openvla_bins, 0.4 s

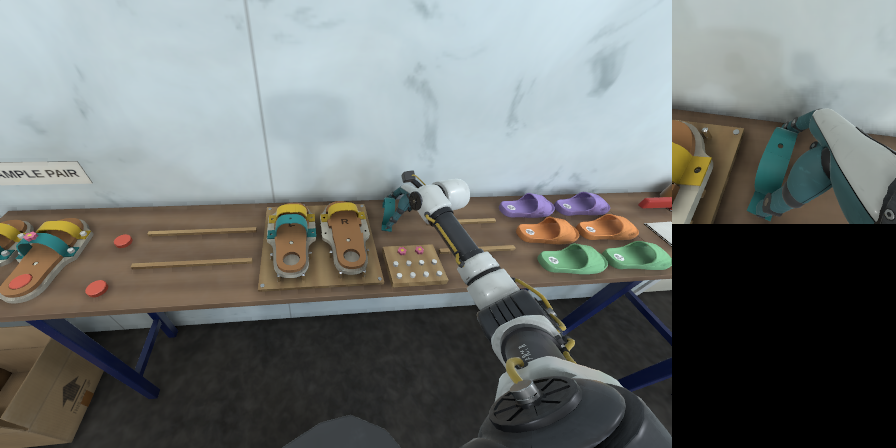R 163 -39 857, -53 56 64, 12 -70 71, 96, tips 15 -11 123, 24 100 126, 6 106 125, -10 40 66, -22 39 60. Base. Head -30 40. Camera 583, 4 -71 -71

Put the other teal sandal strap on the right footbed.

126 126 126 122 166 92 255 128 128 128 128 128 128 128 128 128 128 128 128 128 128 128 128 128 128 128 128
